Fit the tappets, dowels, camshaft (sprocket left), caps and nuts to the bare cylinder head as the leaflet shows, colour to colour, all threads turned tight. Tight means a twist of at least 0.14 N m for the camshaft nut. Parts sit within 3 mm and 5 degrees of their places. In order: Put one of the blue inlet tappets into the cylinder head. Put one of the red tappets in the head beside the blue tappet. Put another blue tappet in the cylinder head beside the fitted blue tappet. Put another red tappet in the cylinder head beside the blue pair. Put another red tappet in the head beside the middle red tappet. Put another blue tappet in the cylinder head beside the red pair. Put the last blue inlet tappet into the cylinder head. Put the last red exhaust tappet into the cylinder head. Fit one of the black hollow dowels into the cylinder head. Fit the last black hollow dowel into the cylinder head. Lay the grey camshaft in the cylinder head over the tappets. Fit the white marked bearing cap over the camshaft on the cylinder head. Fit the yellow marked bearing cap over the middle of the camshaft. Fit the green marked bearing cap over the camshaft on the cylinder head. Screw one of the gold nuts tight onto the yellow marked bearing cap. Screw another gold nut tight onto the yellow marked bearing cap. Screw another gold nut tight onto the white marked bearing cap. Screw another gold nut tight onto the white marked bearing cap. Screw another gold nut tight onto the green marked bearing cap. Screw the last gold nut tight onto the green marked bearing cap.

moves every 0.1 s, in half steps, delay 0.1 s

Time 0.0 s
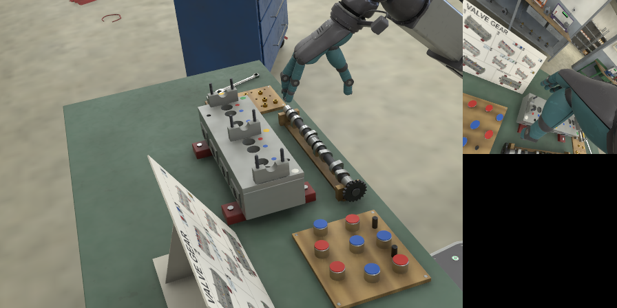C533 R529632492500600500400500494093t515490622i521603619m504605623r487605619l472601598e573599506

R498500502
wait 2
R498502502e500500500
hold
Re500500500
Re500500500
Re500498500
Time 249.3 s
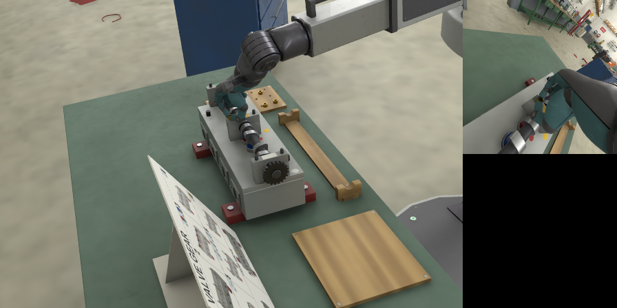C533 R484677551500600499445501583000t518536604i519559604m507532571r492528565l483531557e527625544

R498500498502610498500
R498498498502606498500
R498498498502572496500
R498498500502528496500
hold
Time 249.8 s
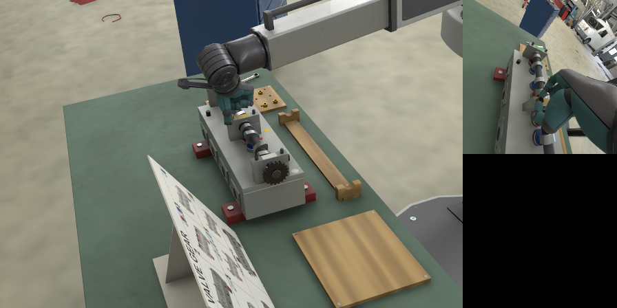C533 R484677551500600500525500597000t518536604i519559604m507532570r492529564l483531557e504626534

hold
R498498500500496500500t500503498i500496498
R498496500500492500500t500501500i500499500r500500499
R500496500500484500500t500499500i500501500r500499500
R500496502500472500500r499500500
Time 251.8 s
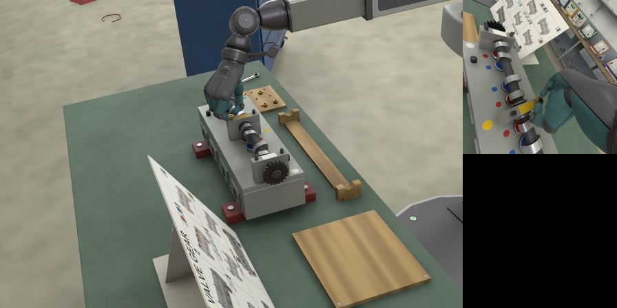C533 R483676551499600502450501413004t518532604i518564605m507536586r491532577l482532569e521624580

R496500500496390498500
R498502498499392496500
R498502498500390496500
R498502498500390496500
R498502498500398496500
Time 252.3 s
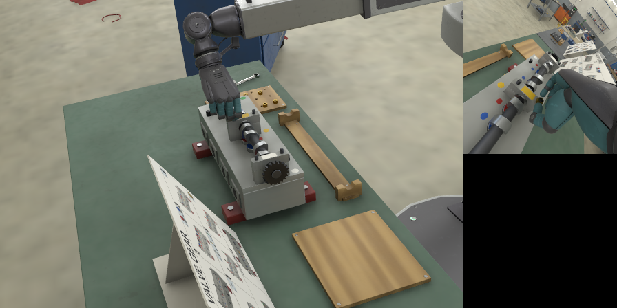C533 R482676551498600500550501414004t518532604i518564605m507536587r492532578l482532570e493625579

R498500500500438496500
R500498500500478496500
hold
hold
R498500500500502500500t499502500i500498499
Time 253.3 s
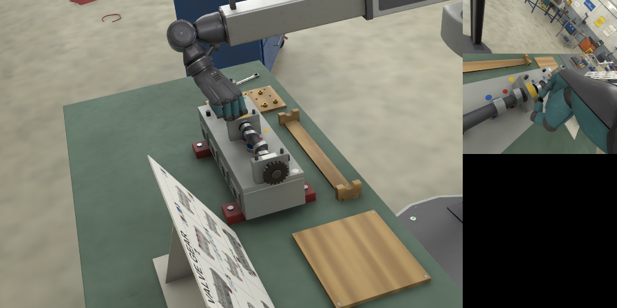C533 R482677551500600500569500428000t517535604i519560604m507537587r492532578l482532570e484625572

R500500504498600500500t501503498i501495498m500498496r500499496l501499497
R500500504498604502500t501506497i501494497l502499496
R501500504500606502500m500498496r500499496
R501500504500606502500t500507497i501493496m500498496r500499496l502500496
R502500502500604502500i501493497m500498496r500499496l501500496
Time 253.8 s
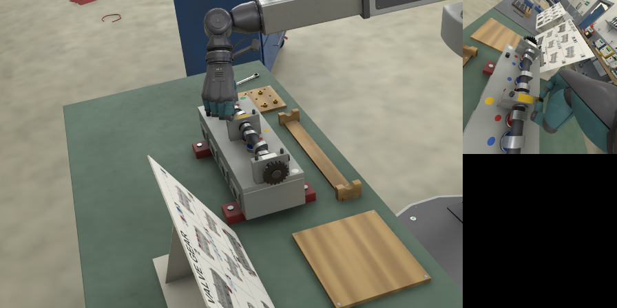C533 R482677551501600501481501402000t518535603i519559604m507534582r492531574l483531566e505625583

R502500502500604504500m500499496r500499496
R504500502500604504500t501506497m500499496r500499496l501499496
R504500500502604502500m500499496r500499496l501500496
R502500500502606502500m500499496r500499496l501500496
R502500498501604504500m500499496r500499496
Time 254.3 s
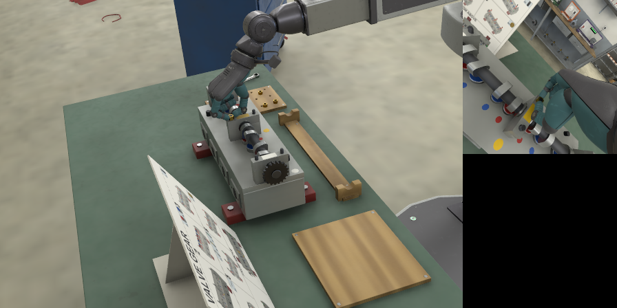C533 R483677552501600500407501463000t518536604i519560605m507532576r492529569l483531560e529625574

R502500498502604502500m500500496r500500496l500500498
R502500498502604502500
R502500498502604502500
R500500498502606500500m500501498r500500497
R500500496504606500500
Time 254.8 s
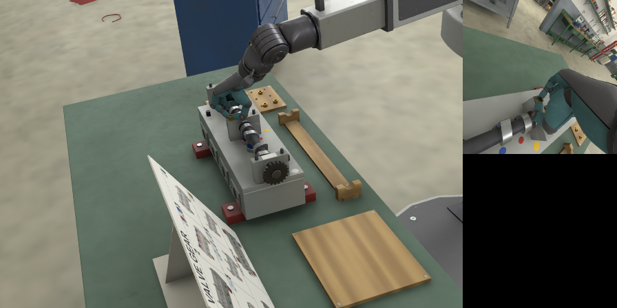C533 R484677552500600499418501558000t518536604i519560605m507532572r492529565l483531557e532625552

R500500496504604500500
R498500498502606498500
R498500498502598498500
R498500498502560498500
hold
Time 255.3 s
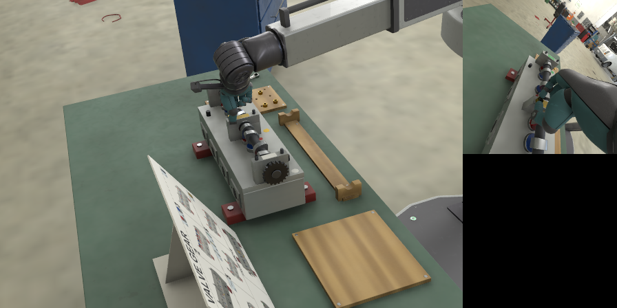C533 R484677551499600500498500600000t518536604i519560605m507533570r492528564l483531556e512626535

hold
hold
R498498500500498498500t500502499i501496498r500500499
R498498500500494500500t499500500i500499500r500500501
R498496500500488500500t500499500i500501500r499500500
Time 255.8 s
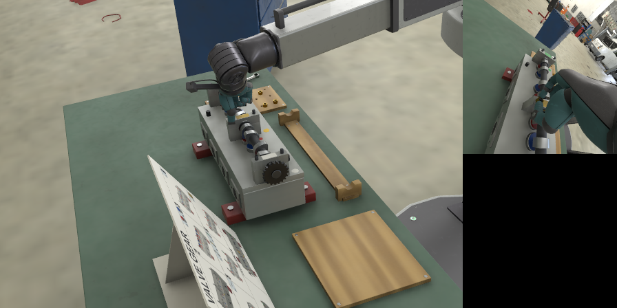C533 R484677551501600500500500600000t518536604i519560605m507533570r493528564l483531556e509626534

R500496500500478500500r500500499
R500498502500444500500t500498500i500501500r500500499
R500498504500408500500t500498500
R500498504500394500500t500497500i499503500
R497498506500392500500
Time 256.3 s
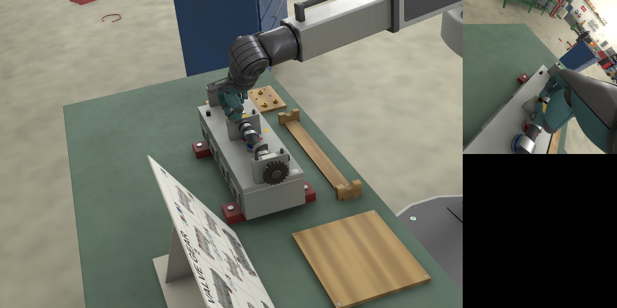C533 R484676551501600500449500586000t517534604i518562606m507533570r493528564l483531556e520625539

R497500506500390500500
R498500504498390502500m500501507r500500504l500500506
R498500504498390502500i500500499m499501511r499501509l500500505
R497500506498390502500i500499499m499502511l499501509
R495500505498390500500m500503506l500500505
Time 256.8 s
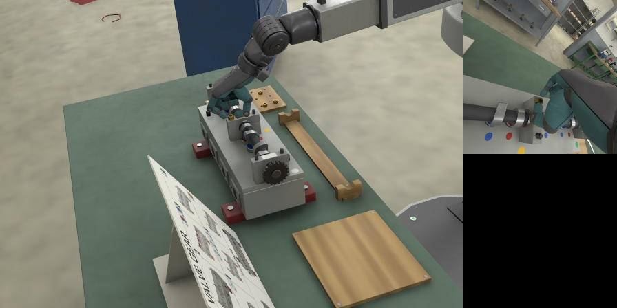C533 R483676552501600502400501499003t518532604i518565605m507533578r492529570l483531561e534624561

R496500503498398500500m500502504r499502505l499502507
R496500501496424501500m500501503r500501503l500501506
R496504501496450501500m500501503r500501503
R498504502496476500500l500501502
Rm500501502r500501501l500501501
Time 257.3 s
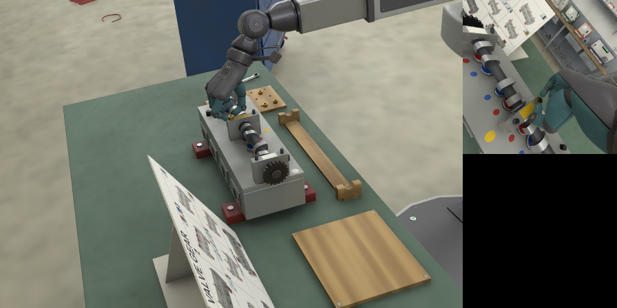C533 R482676552499600501425500434003t518532604i518564605m507536584r492531577l482532570e526625577

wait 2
Rm500500501
Rt500502500i500498500
R498502502t500505500i501495499
R498502502500504500500
R498500502500508500500i501495499
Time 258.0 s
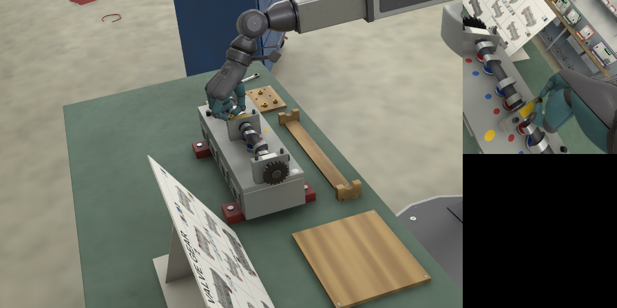C533 R482676552499600500426499433001t518533604i518562605m507536586r491532578l482533570e525625579

R500500502500516500500t500502498i500496498
R500500502500538500500t502512492i503487491m500499497r500499496l501499498
R502502502500560500500t503521485i505479483m500498496l501499496
R502500500502570500500t504523483i506478481m500498496r500499496l502499496
R502502500502568500500t503525481i505479484m500498496r500499496l502500496
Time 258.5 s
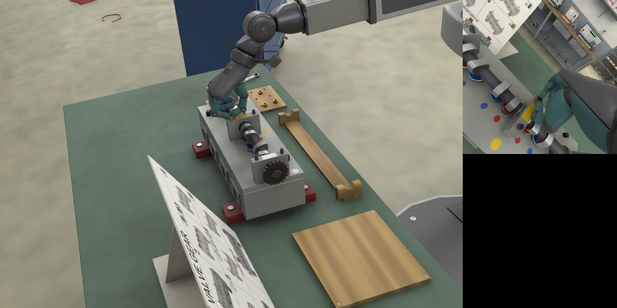C533 R482677552500600500409499458000t518536604i519557602m507536584r492531576l482532568e530625574

R502504498500556502500t503526480m500498496r500499496l502500496
R502506498500542500500m500499496r500499496l501499496
R500510498500538500500m500499496r500499496l500499496
R499512496502542500500m500499496r500499496l500499496
R499514496502566498500m500499496r500499496
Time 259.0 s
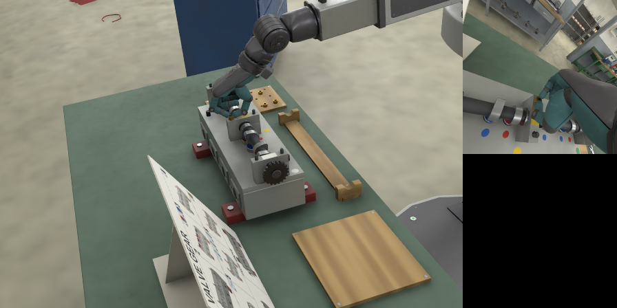C533 R483676552499600500400499506000t518537605i519558603m507533578r492530571l484531561e535625563

R499514496500592498500t504525479m500499496r500499496l500500497
R499514496500604498500t504524480i506478482m500499496r500500496
R499514496502600500500
R496514498502564500500m500500497r500500497
R496514500
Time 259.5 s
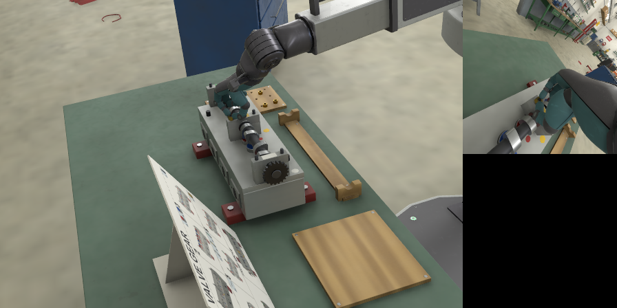C533 R484676552499600500436500577000t515537605i519558603m507532572r492529566l483531557e527625544

hold
R498514502500502496500
hold
hold
R498508500t505520485i504482486
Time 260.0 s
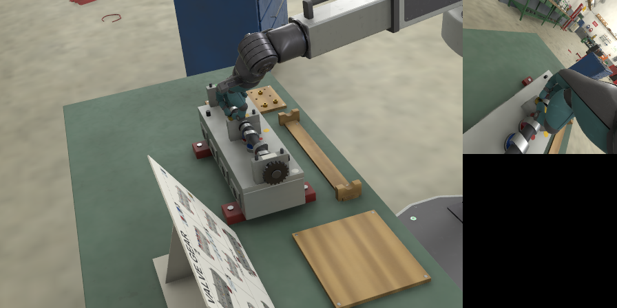C533 R484676551500600500444500583000t514537605i519558603m507532571r492528565l483531557e525625542

R498500502t502507496i501493496r500500499
R498492502t500499500i500501500r500500501
R498482502r499500500
R498470502500498500500t500499499i500502500r500500499
R499468508500496500500t501497500i499503501m500500503r500500502l500500502
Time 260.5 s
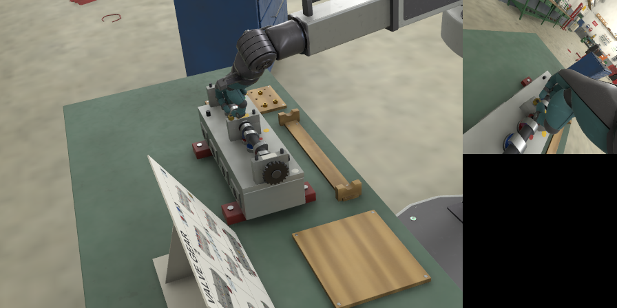C533 R484673551500600500444500583000t514536605i519559603m507532571r492528566l483530557e525623542

R501480524500490500500t502494500i499506502m500502506r500501506l500500505
R501492542500482500500t503493500i499507502m500501506l500501510
R504498565500474500500m499503510l499501507
R506500583500468500500m499502506r500501503l500501504
R507502592500464500500t501499500m500502505r500501503l500501502
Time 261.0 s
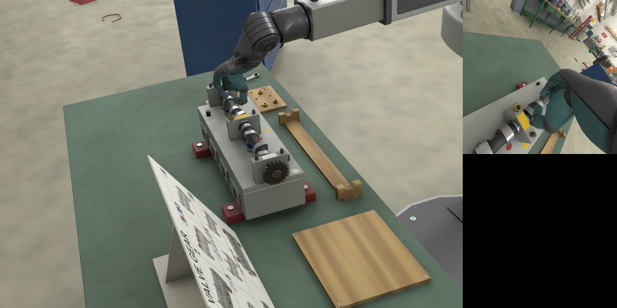C533 R484670563500600500431500572006t516529604i518567605m507534580r492529572l482531565e528619552

R506502595500462500500m500501503l500501502
R506500595500464500500m500501503r499501503l500501502
R506500595500464500500m500501503r499501503l500501502
R507500594500462500500m500501503l500501502
R507500594500462500500l500500504
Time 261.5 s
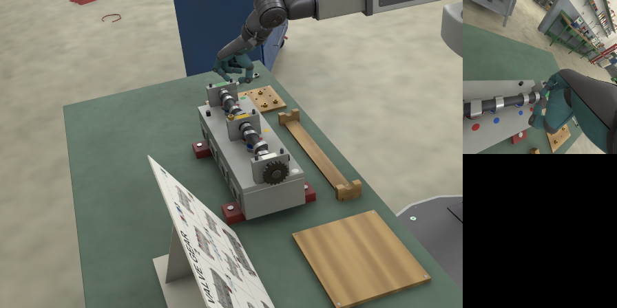C533 R486670589501600500410500543008t517528604i518567605m506536585r491531577l482532567e537619582

R506504595500464500500
R506508595500464500500l500500501
R505518591500462500500l500500501
R506530585500462500500
R506548579500464500500
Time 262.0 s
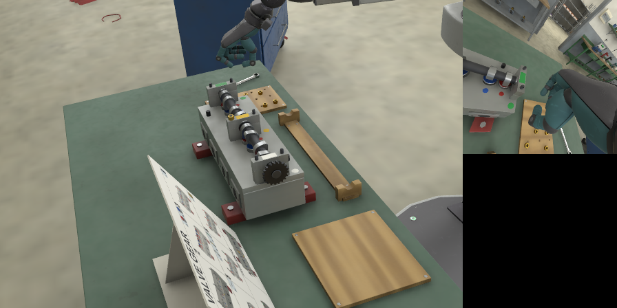C533 R488673615500600500400500508009t517528604i518567605m506536586r491531578l482532570e541621611

R503560571500464500500
R502570563500462500500
R503576555500462500500
R504578549502462500500
R502578549502464500500
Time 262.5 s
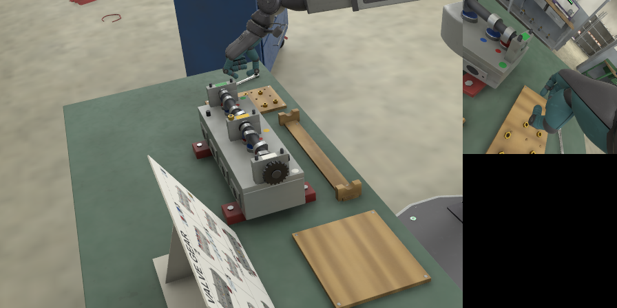C533 R490691633500600499404500472009t517528604i518567605m506536586r491531578l481532570e539635635

R503574543500468500500
R502566534500472500500
R501548522500484498500
R501530512
R500514504
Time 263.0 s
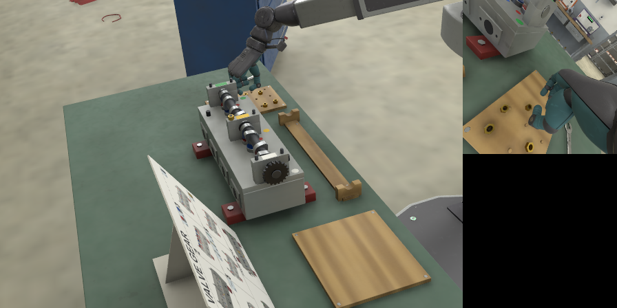C533 R490708642500600500413500451009t517528604i518567605m506536586r491531578l481532570e535651650

hold
R500500500
hold
R498502500
R502516498
